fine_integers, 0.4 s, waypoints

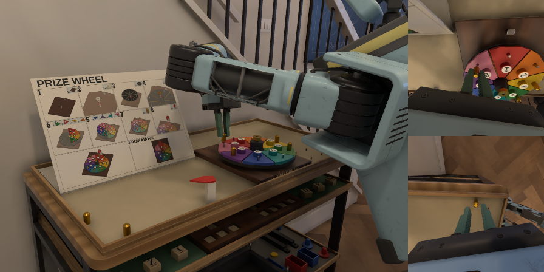R 381 -291 65, 0 0 -100, -96 -27 0, 24. L 504 151 99, -24 6 -97, -26 -97 0, 13. Base. Camera -234 851 408, 73 -61 -30, -64 -77 2
38091,-29107,6452,24987,-19012,38,2361,50421,15143,9906,-30590,3994,3788,1251,0,0,0

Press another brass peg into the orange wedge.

38079,-29078,6488,24969,-19021,51,2361,50337,14924,8939,-30588,4004,3782,0,-9,-17,-1
